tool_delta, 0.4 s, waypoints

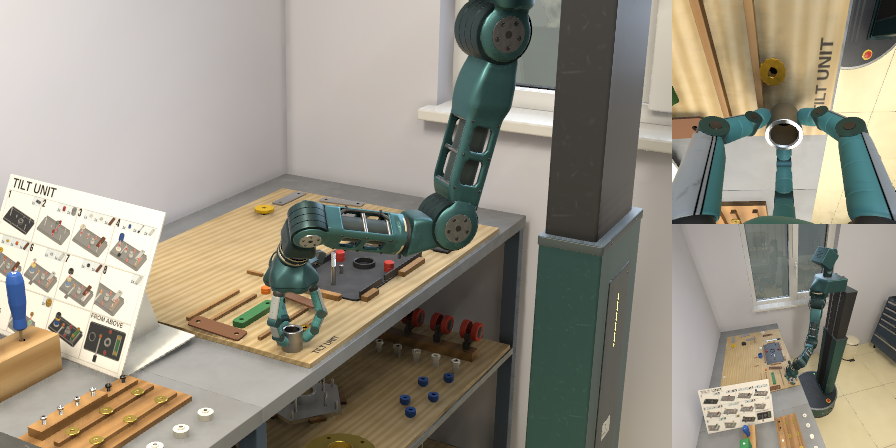R -80 806 1729, 0 100 -1, 46 -1 -89, 34, tips 0 -25 153, 22 13 153, -23 13 153. Base. Camera 1629, 0 33 95, 100 0 0

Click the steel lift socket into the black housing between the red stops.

R500500500500500500483t500529483i465480474m535480475 B500500500
